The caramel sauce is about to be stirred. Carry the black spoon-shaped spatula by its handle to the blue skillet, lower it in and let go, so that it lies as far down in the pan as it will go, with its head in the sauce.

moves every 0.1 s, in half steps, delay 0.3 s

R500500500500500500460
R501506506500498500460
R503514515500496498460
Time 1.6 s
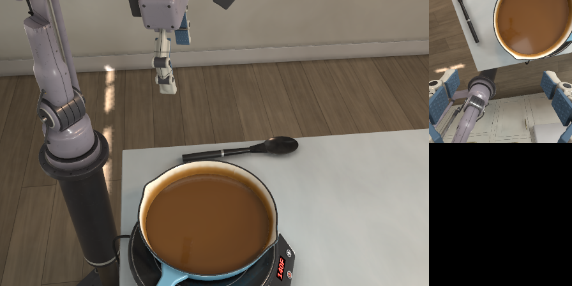C546 R486611393510599508485509402106

R506530530499494496468
R507550544500492492500
R509568555499490485500
R511578557500490480500
R511582555500492478500
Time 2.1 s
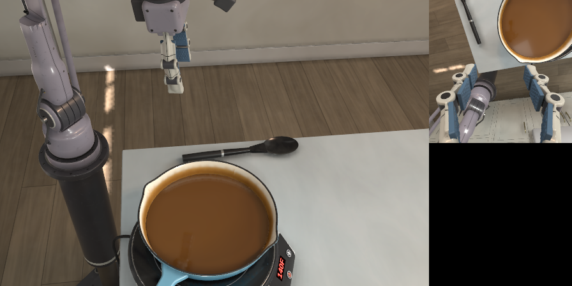C546 R487616398512599508488509401066

R512586553500494478500
R512588551500494480500
R511588547498492481500
R510590543497492483500
R510590543497490485500
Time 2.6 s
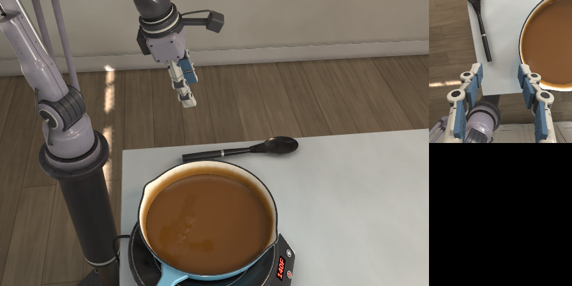C546 R490639413530595508498510400050

R510592541496488489500
R509594536495486493500
R509594535495484495500
R508594530495484497500
R507586524494488499500
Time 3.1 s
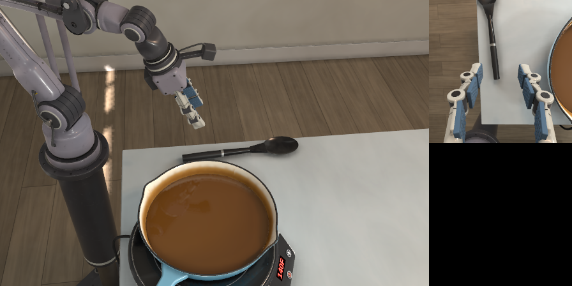C546 R493664425541591509509506401050

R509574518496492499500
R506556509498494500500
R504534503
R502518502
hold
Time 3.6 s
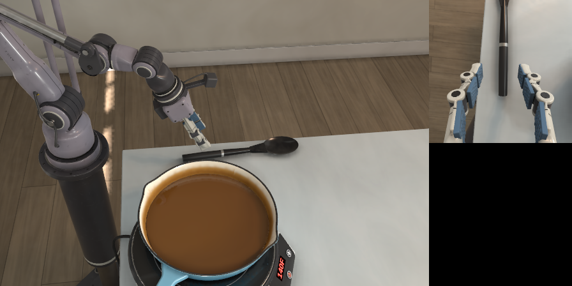C546 R496688432542590509520500402050

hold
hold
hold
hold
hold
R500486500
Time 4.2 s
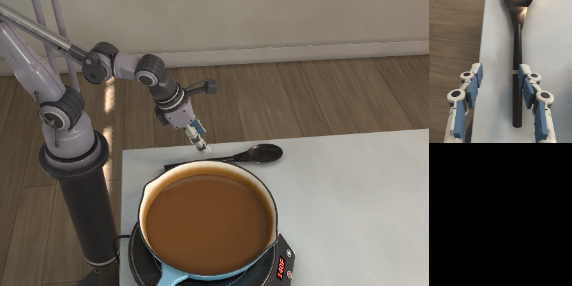C546 R496691432542590509521500402050

R500470500
R498444500
R496418497500502500500
R495402495502504500500
R490404488
R479444473
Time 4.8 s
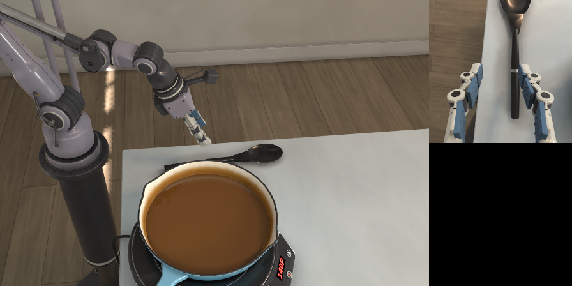C546 R496682432542590509521500402050

R469492461500496500500
R471532463498494500500
R478554475498496500500
R489548485498496500500
R493530493
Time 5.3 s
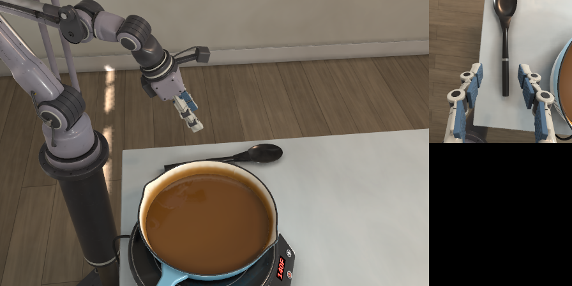C546 R490668425542590510521501402050

R497514495
hold
hold
R500500500
hold
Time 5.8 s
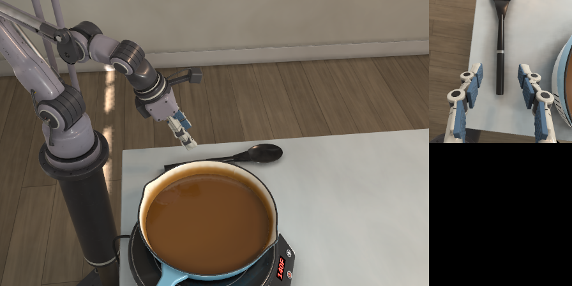C546 R488677422542590510523500403050

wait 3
R504512501
R507528504
R509544504
R510556502
R508560502
R506558501
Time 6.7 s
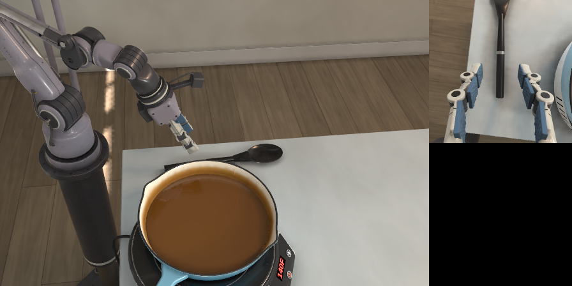C546 R489681423542590510523500403050

R504554501
R502546500
R502532500
R500520500
hold
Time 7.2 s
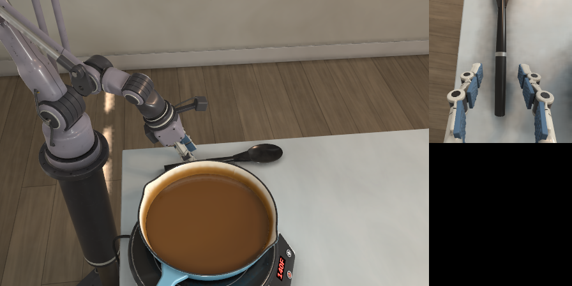C546 R491697423542590510523500403050

R500502500
hold
hold
R500500500500500500460
R500500500500500500460
R500500500500500500460
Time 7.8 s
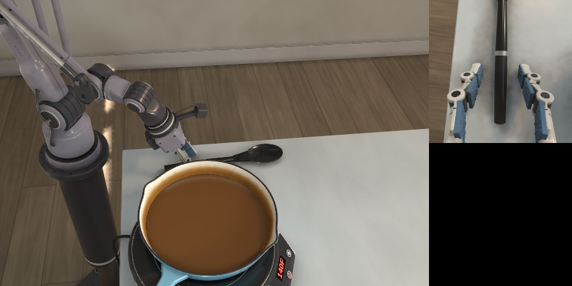C546 R491701423542590510523500403050

R500500500500500500474
hold
hold
R500498500
R500488500
R500474498
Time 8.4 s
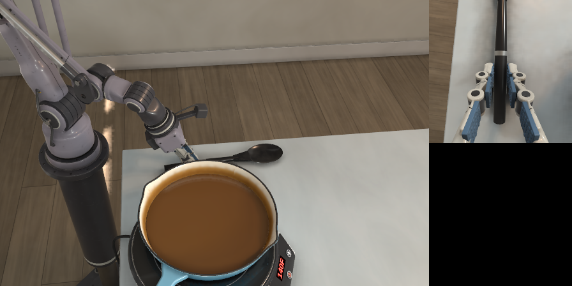C546 R491701423542590510523500403017

R499452496
R496430491
R491414482500506500500
R488406469500512500500
R482412456500522500500
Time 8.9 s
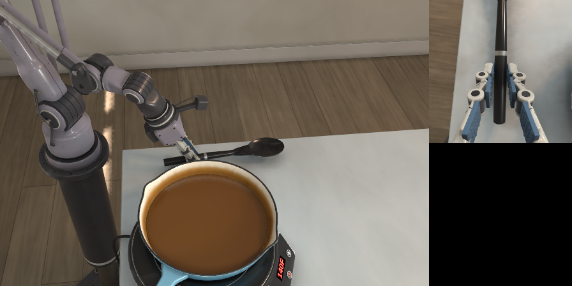C546 R491693423542590510523500403017

R480422445500530500500
R479440443500536500500
R477456442500538500500
R477470440498536500500
R479480441498536502500
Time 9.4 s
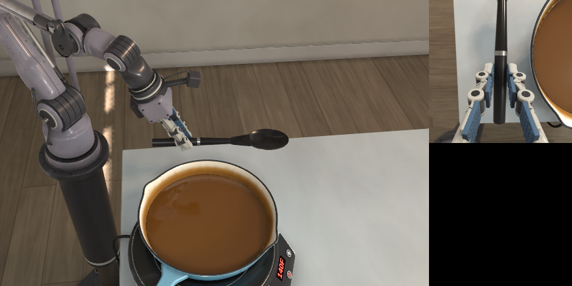C546 R486670412542591503505501400017

R477490440500536502500
R476498438500536500500
R477508440500532500500
R478516445500524502500
R486518460498514502500
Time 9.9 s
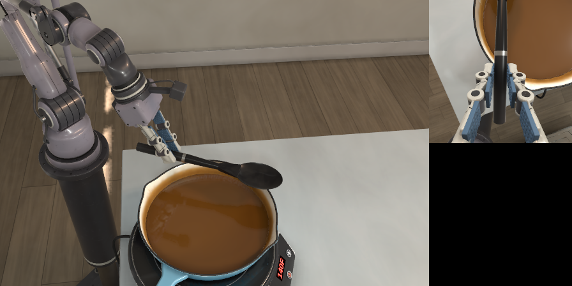C546 R480664395540591488470501405017

R490516478498506500500
R496508489
hold
hold
hold
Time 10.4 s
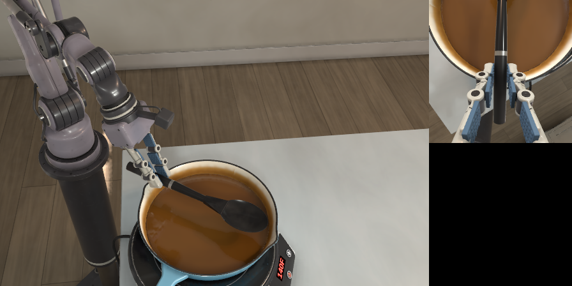C546 R475668384537591481455500411017

R500502500501500504500
R498508498506500511500
R496510497507500514500
R498510498507500514500
R498510498505500513500
R496510497506500511500
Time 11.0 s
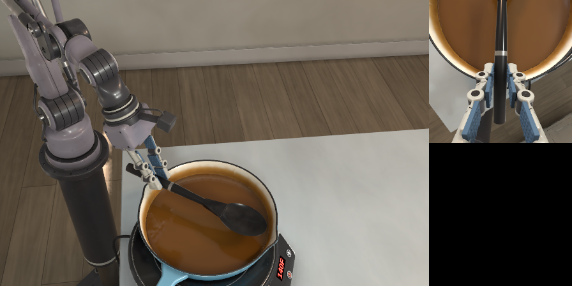C546 R475668384533593483455500411017

R496512497505500507500
R498510498
R500510498502500502500
R500510500
R500500500498500500500
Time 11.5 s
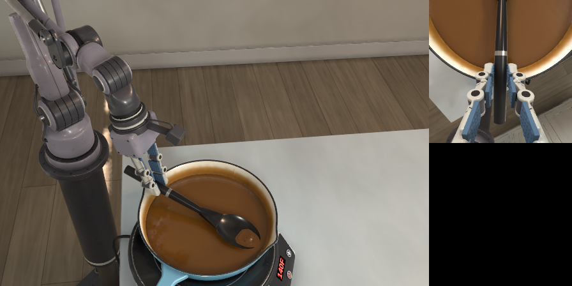C546 R475671383523597489455500411017

hold
hold
hold
hold
hold
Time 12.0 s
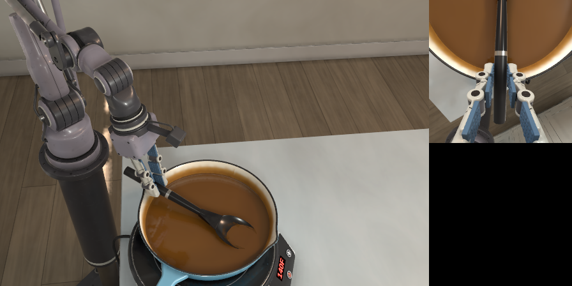C546 R474672383522597489455500411017

R500500500502500500540
R500500500502500500540
R500500500500500500540
R500500500500500500534
hold
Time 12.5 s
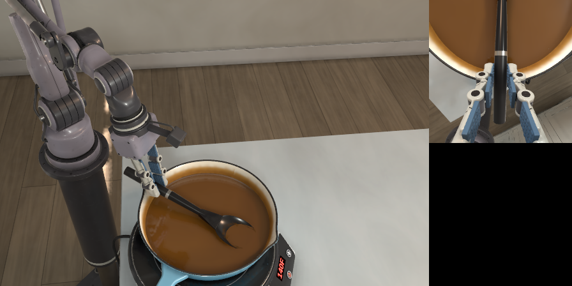C546 R474672383522597489455500411018

hold
hold
hold
R500496500
R498486500
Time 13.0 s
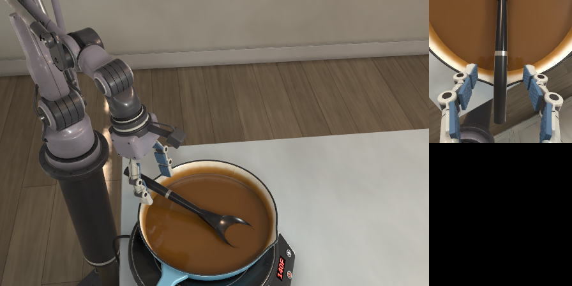C546 R474672383522597490455500411066

R495470503
R489450506
R480434510
R473428515
R468430516
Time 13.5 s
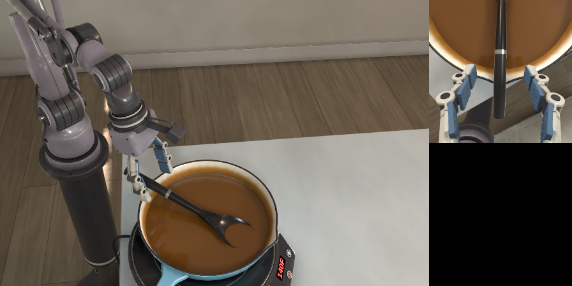C546 R474668383522597489455500411066

R466434516
R468446516
R477466512
R487482505
R495492503
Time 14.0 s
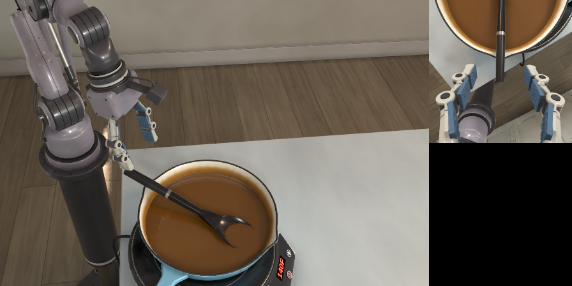C546 R467650387522597489455500411066

hold
hold
hold
hold
hold
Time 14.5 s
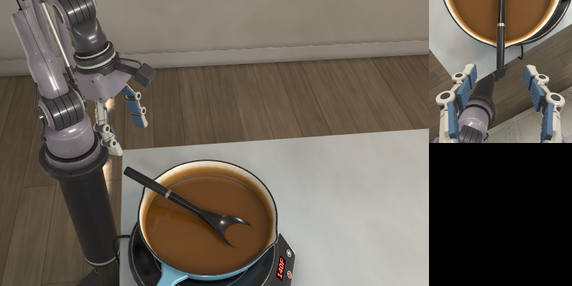C546 R463644389522597490455500411066

hold
hold
hold
hold
hold
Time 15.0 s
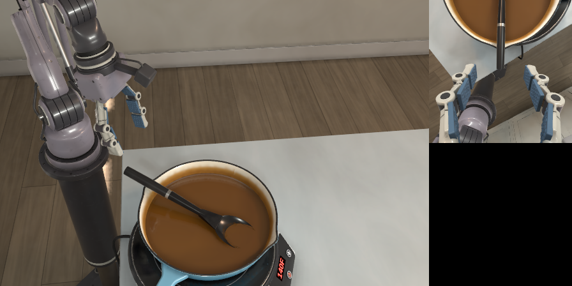C546 R463644389522597490455500411066

hold
hold
hold
hold
hold
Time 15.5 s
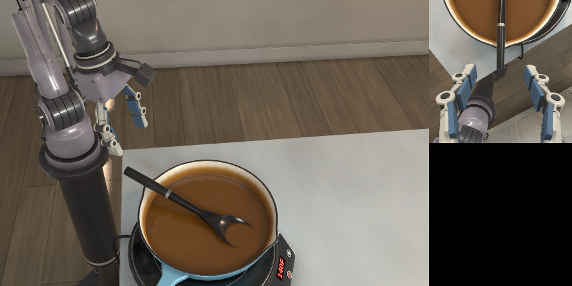C546 R463644389522597490455500411066

hold
hold
hold
hold
hold
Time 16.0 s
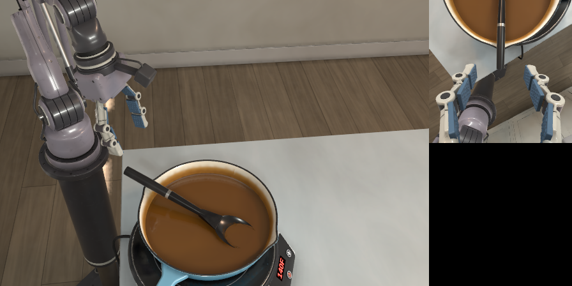C546 R463644389522597490455500411066

done
